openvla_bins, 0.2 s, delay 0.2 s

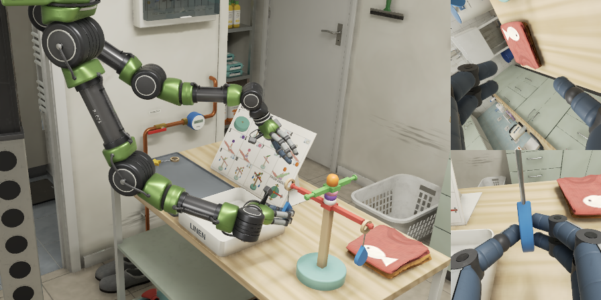R 180 189 1629, 73 7 68, 63 33 -71, 8, tips 0 -12 145, 12 13 146, -12 13 146. L 212 21 1786, 57 79 -24, -3 31 95, 60, tips 0 39 145, 12 -38 147, -12 -38 147. Base. Camera 964, 3 -92 -40

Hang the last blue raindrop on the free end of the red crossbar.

132 133 124 127 130 127 0 128 128 128 128 128 128 128 128 128 128 128 128 128 128 128 120 128 128 128 128 128 128 128 128 128 128 128 128
